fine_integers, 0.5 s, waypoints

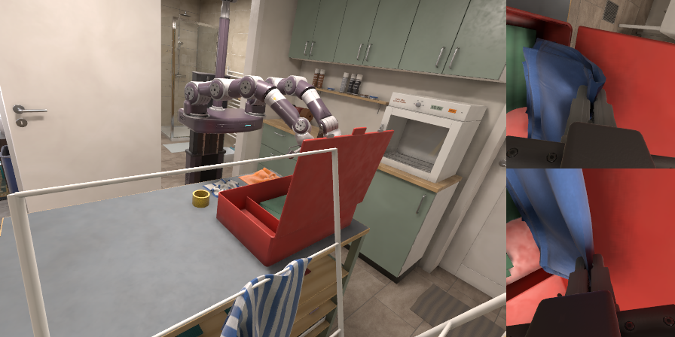R 746 -37 1087, 62 0 -78, 78 -2 62, 7. L 744 156 1089, 61 12 -78, 79 3 62, 8. Base. Camera 1218 -794 1462, -69 62 -38, 62 78 13
74569,-3685,108673,18544,18219,6459,749,74375,15564,108871,18032,19446,7463,834,0,0,0

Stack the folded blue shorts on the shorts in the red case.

59476,-3440,95944,21615,21241,1844,406,59421,15554,96252,21467,22271,3117,562,-3,4,0
